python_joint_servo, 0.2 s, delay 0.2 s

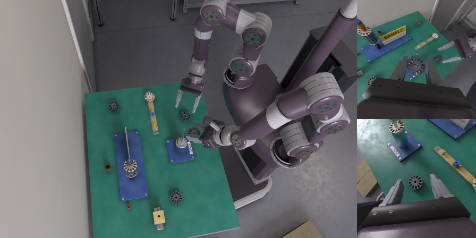R joints 45 0 66 117 91 42 -6, 286 -204 64, 45 50 -74, 75 -66 1, 70. L joints -16 -10 33 131 112 33 33, 357 -10 220, 39 -63 -67, -85 -53 0, 47. Torso joints 668. Base. Camera 696 417 1225, -26 -43 -86, -91 40 8
right.servo_j([0.793, 0.003, 1.153, 2.050, 1.587, 0.738, -0.111])
right.gripper.move(0.070)
left.servo_j([-0.272, -0.169, 0.581, 2.281, 1.953, 0.571, 0.574])
left.gripper.move(0.047)
torso.move(0.668)
base.move(0.000, 0.000, 0.000)

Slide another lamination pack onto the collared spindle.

right.servo_j([0.792, 0.013, 1.167, 2.034, 1.595, 0.738, -0.122])
left.servo_j([-0.315, -0.132, 0.590, 2.241, 2.011, 0.556, 0.551])
left.gripper.move(0.037)
torso.move(0.672)
